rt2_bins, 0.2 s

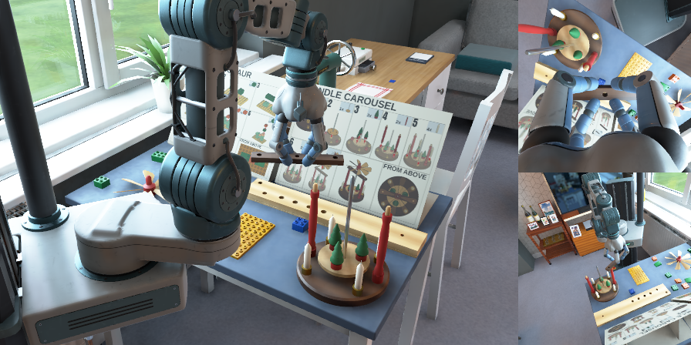R 451 76 263, 0 0 -100, -31 95 0, 34, tips 0 -28 156, 28 0 156, 0 25 156, -25 0 156. Base. Camera 13 -764 757, 33 80 -50, 92 -38 0

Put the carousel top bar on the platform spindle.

0 145 104 146 128 129 101 224 128 128 128 128 127 128 128 128 128 128 128 128 128 128 128
